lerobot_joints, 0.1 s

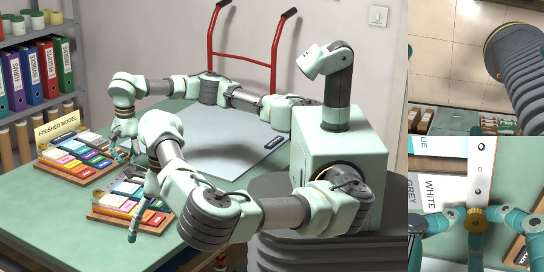R joints 87 51 -77 76 -138 124 -148, 559 -396 937, 0 0 -100, 63 -78 0, 23, tips 0 -20 146, 17 9 146, -16 9 146. L joints 108 37 -85 112 -113 123 -55, 428 150 1049, 0 0 -100, 0 -100 0, 142, tips 0 82 147, 71 -41 147, -71 -41 147. Torso joints 310. Base. Camera 369 1353 1840, -2 -90 -43, -100 3 -1
{"right_j1.pos": 87.5, "right_j2.pos": 51.1, "right_j3.pos": -77.2, "right_j4.pos": 76.2, "right_j5.pos": -137.5, "right_j6.pos": 124.3, "right_j7.pos": -147.7, "right_grip.pos": 16, "right_thumb_x.pos": 0.0, "right_thumb_y.pos": -20.3, "right_thumb_z.pos": 146.4, "right_index_x.pos": 17.2, "right_index_y.pos": 9.3, "right_index_z.pos": 145.9, "right_middle_x.pos": -16.4, "right_middle_y.pos": 9.0, "right_middle_z.pos": 146.0, "left_j1.pos": 108.4, "left_j2.pos": 36.6, "left_j3.pos": -85.3, "left_j4.pos": 111.6, "left_j5.pos": -112.9, "left_j6.pos": 122.6, "left_j7.pos": -55.2, "left_grip.pos": 100, "left_thumb_x.pos": 0.0, "left_thumb_y.pos": 82.0, "left_thumb_z.pos": 146.6, "left_index_x.pos": 71.1, "left_index_y.pos": -41.0, "left_index_z.pos": 146.5, "left_middle_x.pos": -71.1, "left_middle_y.pos": -41.0, "left_middle_z.pos": 146.5, "t1.pos": 310.2, "forward.pos": 0.0, "left.pos": 0.0, "turn_left.pos": 0.0}

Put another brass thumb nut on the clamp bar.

{"right_j1.pos": 87.5, "right_j2.pos": 51.1, "right_j3.pos": -77.2, "right_j4.pos": 76.0, "right_j5.pos": -137.5, "right_j6.pos": 124.3, "right_j7.pos": -147.9, "right_grip.pos": 5, "right_thumb_x.pos": 0.0, "right_thumb_y.pos": -15.7, "right_thumb_z.pos": 144.9, "right_index_x.pos": 11.2, "right_index_y.pos": 6.6, "right_index_z.pos": 143.3, "right_middle_x.pos": -9.3, "right_middle_y.pos": 5.3, "right_middle_z.pos": 143.1, "left_j1.pos": 108.4, "left_j2.pos": 36.6, "left_j3.pos": -85.3, "left_j4.pos": 111.6, "left_j5.pos": -112.8, "left_j6.pos": 122.6, "left_j7.pos": -55.2, "left_grip.pos": 100, "left_thumb_x.pos": 0.0, "left_thumb_y.pos": 82.0, "left_thumb_z.pos": 146.6, "left_index_x.pos": 71.1, "left_index_y.pos": -41.0, "left_index_z.pos": 146.5, "left_middle_x.pos": -71.1, "left_middle_y.pos": -41.0, "left_middle_z.pos": 146.5, "t1.pos": 310.2, "forward.pos": 0.1, "left.pos": 0.1, "turn_left.pos": 0.0}
